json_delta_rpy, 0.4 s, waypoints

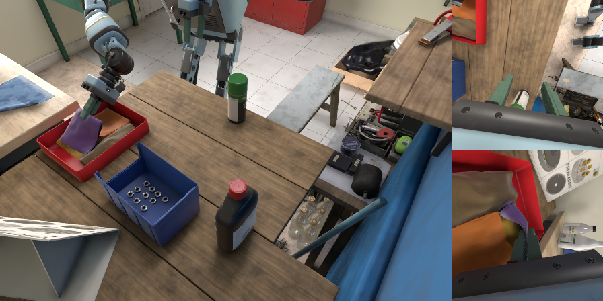R 771 -60 98, 83 -22 -51, 49 -15 86, 4. L 434 179 244, 20 -6 -98, -94 27 -21, 54. Base. Camera 1281 628 750, -61 -24 -75, -36 93 -1

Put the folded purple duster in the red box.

{"right": {"position": {"x": -6.4, "y": 2.0, "z": -8.4}, "rotation": {"roll": 0.7, "pitch": 3.3, "yaw": 0.0}, "grip": 0.00}, "left": {"position": {"x": 0.0, "y": 0.0, "z": -0.1}}}
